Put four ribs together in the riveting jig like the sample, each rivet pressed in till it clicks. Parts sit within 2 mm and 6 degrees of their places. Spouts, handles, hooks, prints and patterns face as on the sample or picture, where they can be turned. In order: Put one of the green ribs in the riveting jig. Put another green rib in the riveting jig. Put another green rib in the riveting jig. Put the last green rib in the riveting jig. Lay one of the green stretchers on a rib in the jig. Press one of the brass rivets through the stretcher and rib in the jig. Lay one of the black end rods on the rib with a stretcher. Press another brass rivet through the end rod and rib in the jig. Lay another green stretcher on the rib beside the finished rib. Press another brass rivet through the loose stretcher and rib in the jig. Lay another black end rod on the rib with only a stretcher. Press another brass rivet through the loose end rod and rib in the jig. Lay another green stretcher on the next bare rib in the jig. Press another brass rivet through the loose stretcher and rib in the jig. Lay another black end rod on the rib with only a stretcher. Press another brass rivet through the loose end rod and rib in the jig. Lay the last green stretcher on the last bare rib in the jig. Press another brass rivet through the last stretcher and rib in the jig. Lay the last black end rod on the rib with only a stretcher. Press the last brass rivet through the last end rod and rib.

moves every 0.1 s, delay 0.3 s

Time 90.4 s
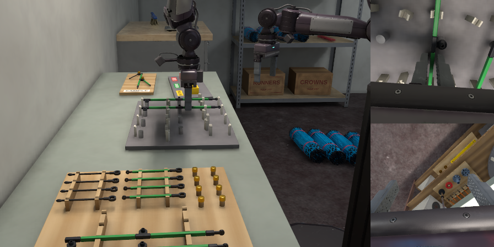C521 R570589603500600500438500421110e653540568 L499598541500600500496500600014e498493476

L501494500
L501488499
L502481499
L501479495500500500504
L500483484
L499489471
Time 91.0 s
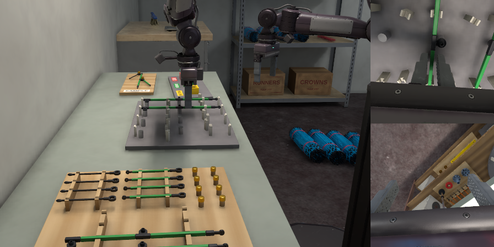C521 R570589603500600500438500421110e653540568 L499595541500600500496500600014e497491475

L498495456500499500500
L497498444
L497499439
L497500438
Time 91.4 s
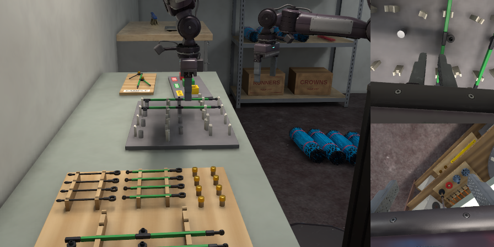C521 R570589603500600500438500421110e653540568 L498588532500600500496500600018e499486462

L497500439
L496499439
L496499438500499500500
L497499438
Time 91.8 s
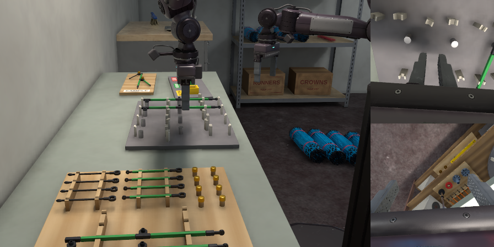C521 R570589603500600500438500421110e653540568 L497588505500600500495500600018e509478441

L497499438
L497500439
L497500439e524483483
L496499439500499501500
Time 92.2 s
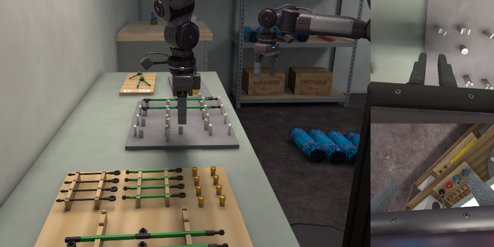C521 R570589603500600500438500421110e653540568 L495588477500600500494500600018e521467427

L496499439
L497499437
L497499438
L496499439500499500500
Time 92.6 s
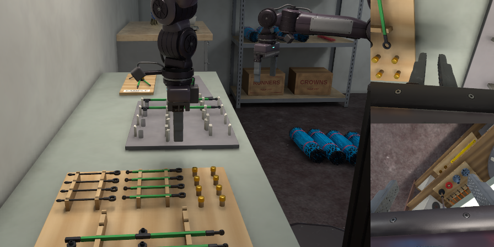C521 R570589603500600500438500421110e653540568 L493588450499600501494499600018e531459421

L496499438e502500499
L496499438e499503500
L497499439e497505501
L498499439499499500500
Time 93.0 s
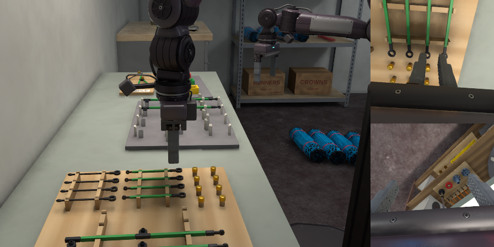C521 R570589603500600500438500421110e653540568 L491589422500600501493499600018e534456420

L497500441
L497502448
L497506460
L498508474
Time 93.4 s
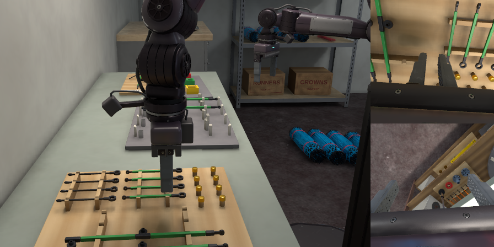C521 R570589603500600500438500421110e653540568 L489589394500600500492500600018e531460421

L500508489
L502506498
L502504501
hold
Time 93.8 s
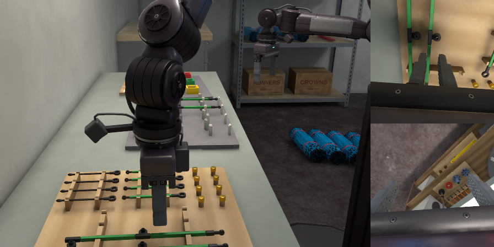C521 R570589603500600500438500421110e653540568 L488592379500600500492500600018e524468425

hold
L501499500
hold
hold
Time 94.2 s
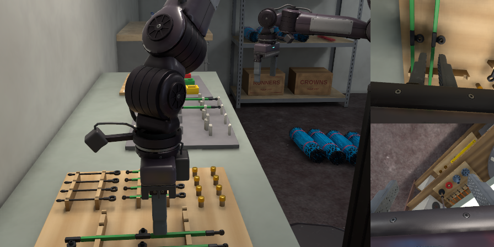C521 R570589603500600500438500422110e653540568 L488594379500600500492500600018e523469425

L501501501
L501504500
L500507500
L501509501
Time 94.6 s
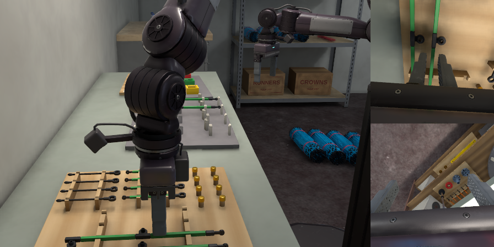C521 R570589603500600500438500421110e653540568 L488594379500600500492500600018e523470426

L502507503
L502503502
hold
hold
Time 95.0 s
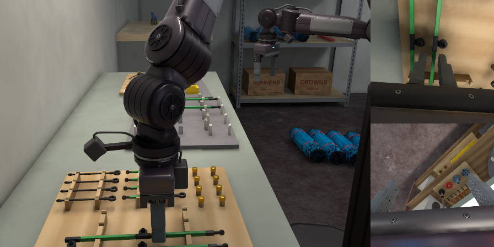C521 R570589603500600500438500421110e653540568 L488598379500600500492500600018e519476429

hold
L502498501500500500482
hold
hold
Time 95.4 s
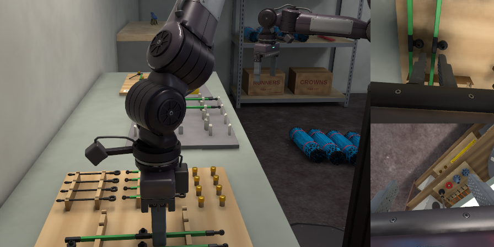C521 R570589603500600500438500421110e653540568 L488599379500600500492500600018e519476430

hold
hold
hold
hold
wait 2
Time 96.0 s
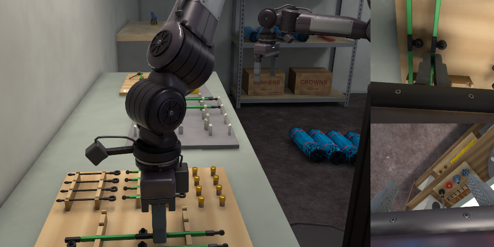C521 R570589603500600500438500422110e653540568 L488599379500600500492500600005e519476430

hold
L501494500
L501488500
L502481500
Re501500501 L503477504e516475486
L504480514e513477491
L504485524e512477494
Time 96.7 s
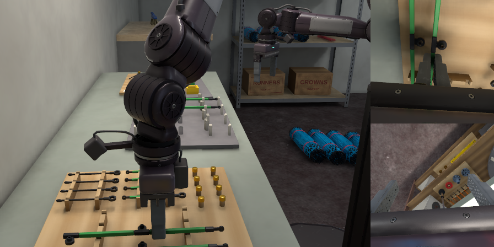C521 R570589603500600500438500421110e653540568 L488595378500600500492500600005e523470426

L502492540
L504497551
R501499500 L505498556500501500500
L507499558
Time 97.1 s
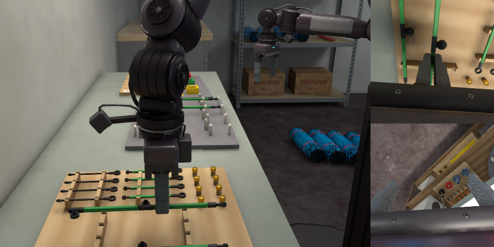C521 R570589603500600500438500421110e653540568 L489589389500600500492500600005e529460422

L507499559
L506500559
L506500559
L506500559501501500500
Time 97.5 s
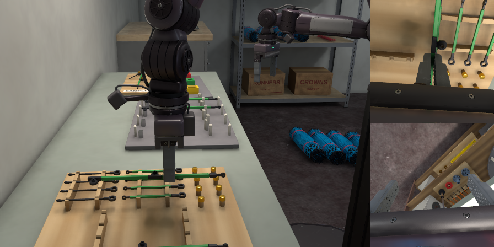C521 R570589603500600500438500422110e653540568 L491588414500600499493501600005e532455421

L507499558e496509501
L507499559
L506499559
L507500558
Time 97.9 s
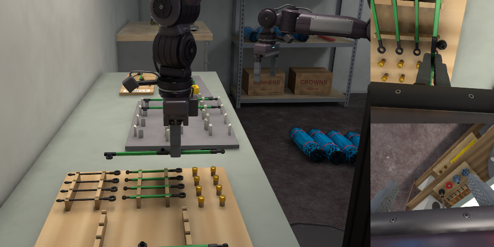C521 R570589603500600500438500422110e653540568 L493588440500600500494500600005e531456421

L506500559500501500500
L506499559
L506499558
L507499558
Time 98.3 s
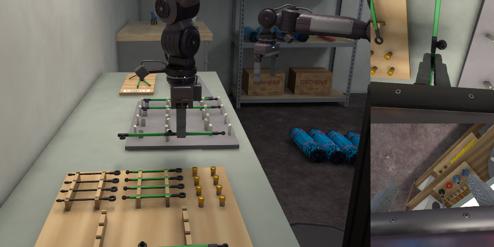C521 R570589603500600500438500421110e653540568 L495588467500600500494500600005e524464425

L507499558
L507499558500501500500
L506500557e474525539
L505502554
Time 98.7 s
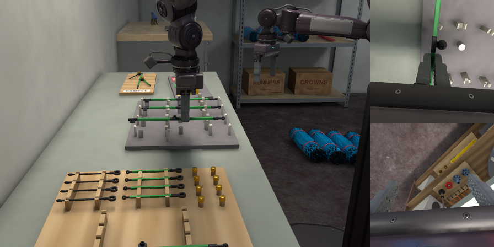C521 R570589603500600500438500421110e653540568 L498588493500600500495500600005e514475434

L504505542
L505508528
L503509514
L502509504
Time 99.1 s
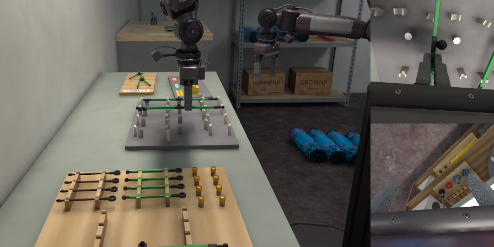C521 R570589603500600500438500421110e653540568 L499590516500600500496500600005e504485450

L501506500
hold
L501500500
hold
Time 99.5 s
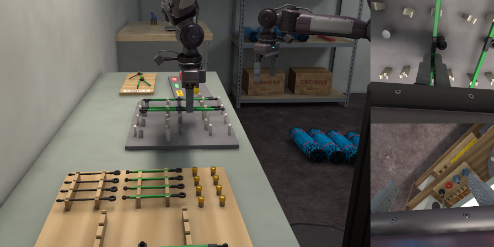C521 R570589603500600500438500421110e653540568 L500594519500600500496500600005e503489454

hold
L501501500
L501503500
L502505500
L502506500
L501507500
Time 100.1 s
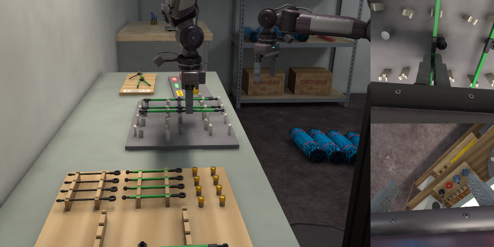C521 R570589603500600500438500421110e653540568 L500594519500600500495500600005e503489455

L501507500
L501504500
L501502500
L501500500500500501500
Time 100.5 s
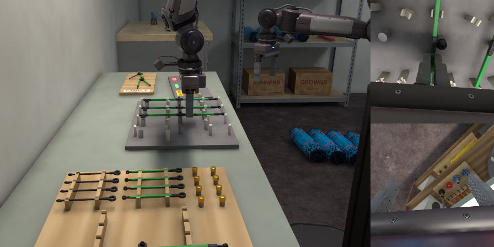C521 R570589603500600500438500421110e653540568 L500598519500600500496500600005e503490455

hold
hold
L501501500500500500510
L501501500500500501509
hold
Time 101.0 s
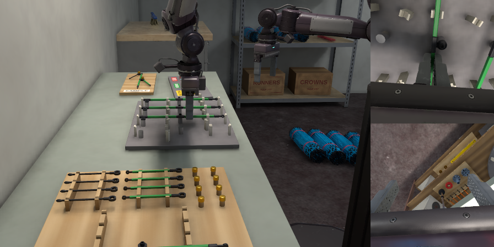C521 R570589603500600500438500421110e653540568 L500598519500600500496500600005e503491455

hold
L501496500500500500500
L502491500
L501485500
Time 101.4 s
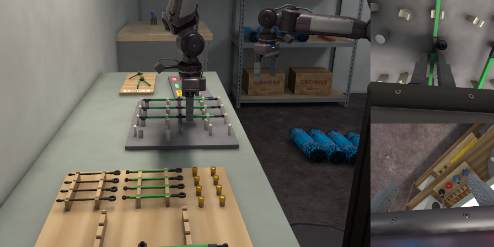C521 R570589603500600500438500421110e653540568 L500599519499600500496500600014e503491456

L501480499
L501479494500500500504
L500483483
L498490468
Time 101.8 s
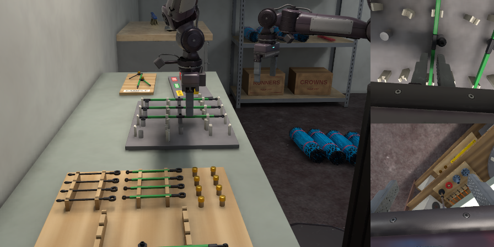C521 R570589603500600500438500421110e653540568 L500593519500600500496500600014e503488454

L497496453
L497499443
L497499439500499500500
L497499438
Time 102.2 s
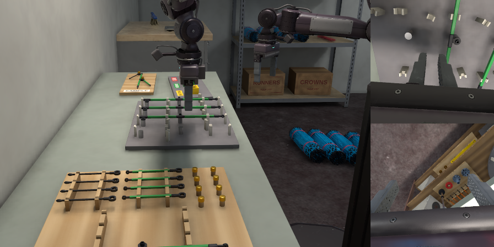C521 R570589603500600500438500421110e653540568 L499588506500600500496500600018e508481442

L496499439
L496499439
L496499438
L496500438500499500500e522480486
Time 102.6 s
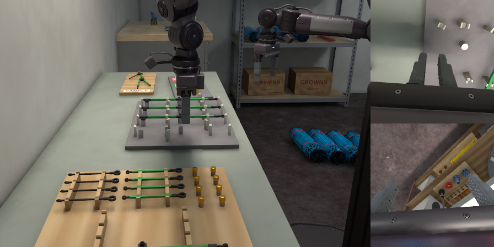C521 R570589603500600500438500421110e653540568 L497588478500600500495500600018e520468428

L496500438
L496499439
L497499438
L496499438500499501500
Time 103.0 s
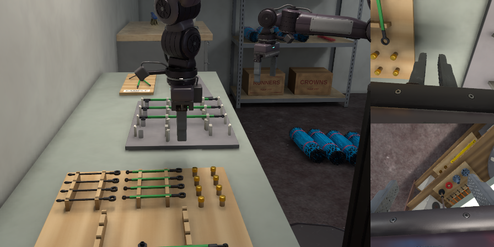C521 R570589603500600500438500421110e653540568 L495589451500600500494500600018e529459422

L496499439
L497499438
L497499438e498505500
L496499439500499500500e496511500
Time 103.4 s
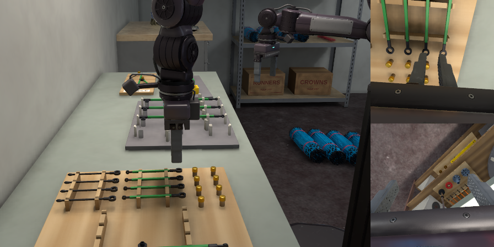C521 R570589603500600500438500421110e653540568 L493589423499600500493500600018e533454421

L495499438
L496499439
L497500441499499501500
L497501452
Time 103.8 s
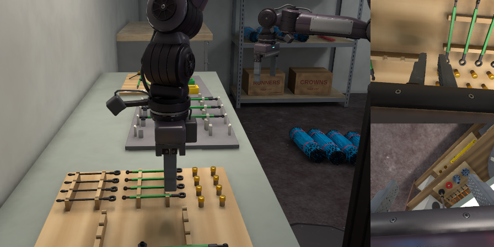C521 R570589603500600500438500421110e653540568 L491589395500600501492499600018e531458421

L498502471
L496502480498500501500
L496502483
L500504495500500500500
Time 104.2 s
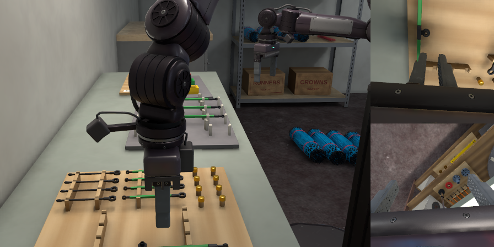C521 R570589603500600500438500421110e653540568 L489590374500600501492499600018e525467424

L505508503502500499500
L504507501
L505505500
hold
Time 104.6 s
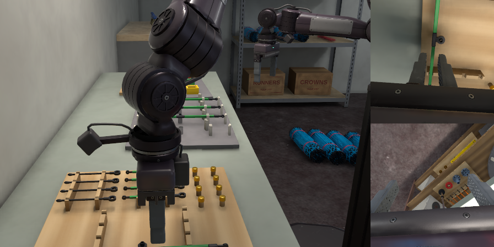C521 R570589603500600500438500422110e653540568 L488592370500600500492500600018e521479429

hold
hold
hold
L501501501
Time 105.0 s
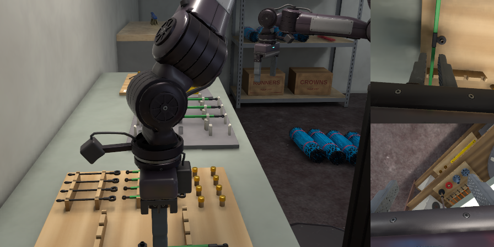C521 R570589603500600500438500421110e653540568 L489594370500600500492500600018e522482428

L501505502
L501508503
L501509502
L502507500
L502504500
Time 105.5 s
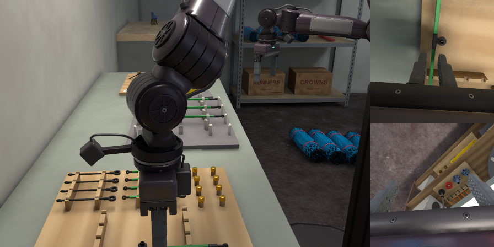C521 R570589603500600500438500421110e653540568 L489596370500600500492500600018e523485428

hold
hold
hold
L502498502500500500482
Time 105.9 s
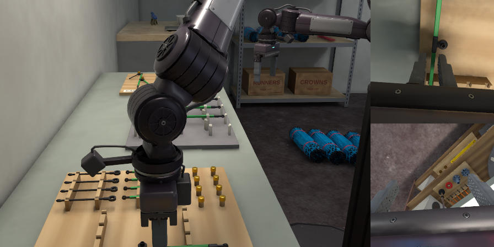C521 R570589603500600500438500421110e653540568 L489599370500600500492500600018e525489428

hold
hold
hold
hold
hold
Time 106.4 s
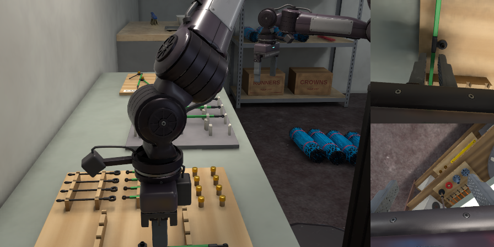C521 R570589603500600500438500421110e653540568 L489599370500600500492500600015e525489428

hold
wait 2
L501494501
L500489501
L500482502e490474500
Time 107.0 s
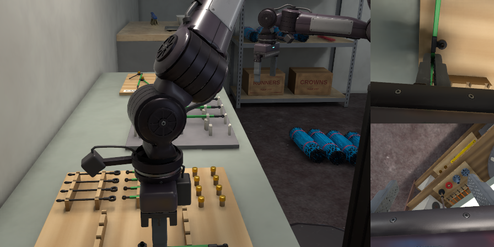C521 R570589603500600500438500421110e653540568 L489599370500600500492500600005e525489428

L501478502e491464498
L500480503499500501500
L504488511
L507493517501500500500
